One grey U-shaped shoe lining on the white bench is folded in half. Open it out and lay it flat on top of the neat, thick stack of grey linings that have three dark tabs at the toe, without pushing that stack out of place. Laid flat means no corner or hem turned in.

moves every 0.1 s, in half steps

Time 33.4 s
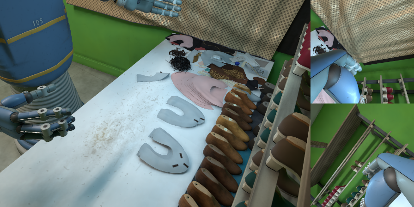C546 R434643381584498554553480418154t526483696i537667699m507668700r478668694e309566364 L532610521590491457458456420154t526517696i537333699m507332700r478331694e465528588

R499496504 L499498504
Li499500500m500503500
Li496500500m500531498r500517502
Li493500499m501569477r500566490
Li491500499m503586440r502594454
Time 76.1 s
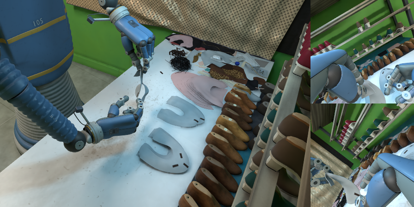C546 R495692434520512597598501480016t526546698i528604700m511570619r482564606e386602385 L502660456522595477421531553000t526429695i529404698m511428601r481432590e424516538

R522504537506494497500 L498496502
R515500542504500497500
R511502543502502500500
R509500545
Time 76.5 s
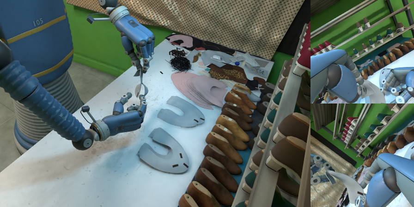C546 R497693442517509598598500483016t526546698i528604700m511570619r482564606e391607389 L501659456522595477421530553000t526429695i529404698m511428601r481432590e424516538

R509500545500500500500
R506500542
R504500538
R502498536e509510509
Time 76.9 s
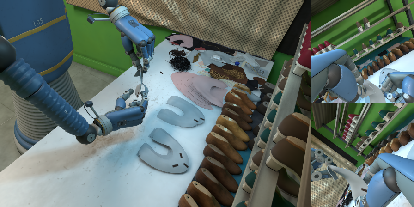C546 R499694449517509598598500483016t526546698i528604700m511570619r482564606e393607392 L501660456521595477421530553000t526429695i529404698m511428601r481432590e424516538

R500498536e507510507
R500496536e507510507
R500496536
R499498535
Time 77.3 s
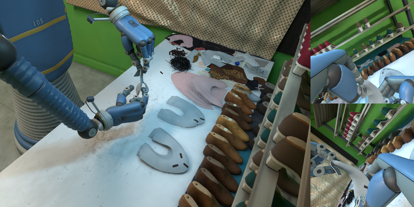C546 R499694455518509598598500482016t526546698i528604700m511570619r482564606e393606392 L501660456521595477421530553000t526429695i529404698m511428601r481432590e424516538

R501500532
R500498526
R501496520
hold
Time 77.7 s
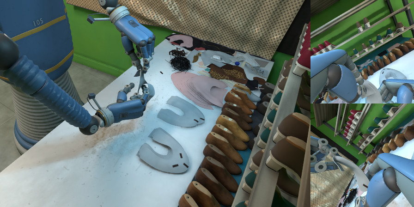C546 R499694460518509598598500482016t526546698i528604700m511570619r482564606e394606393 L502660456521595477421530553000t526429695i529404698m511428601r481432590e424516538

R499496504
hold
hold
hold
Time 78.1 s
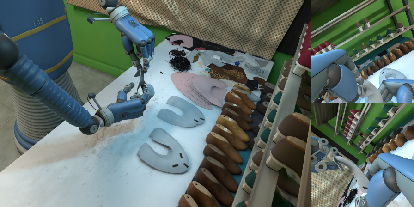C546 R499694460517509598598500482016t526546698i528604700m511570619r482564606e395606393 L501660456521595477421530553000t526429695i529404698m511428601r481432590e424516538

hold
hold
hold
hold
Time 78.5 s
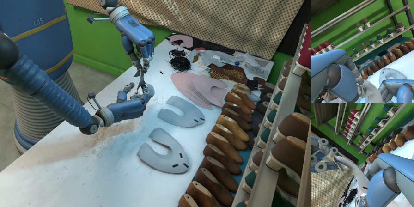C546 R499694460517509598598500483016t526546698i528604700m511570619r482564606e395606393 L501660456521595477421530553000t526429695i529404698m511428601r481432590e424516538

hold
hold
hold
Rt500503500i500496500
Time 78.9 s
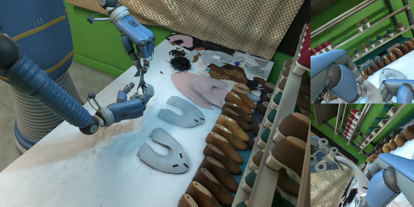C546 R499694460517509598598500483016t526546698i528604700m511570619r482564606e395606393 L501660456521595477421530553000t526429695i529404698m511428601r481432590e424516538

Rt500505500i501494500
Rt500505500i501493500
Rt500505500i501493500
Rt500504500i501494500
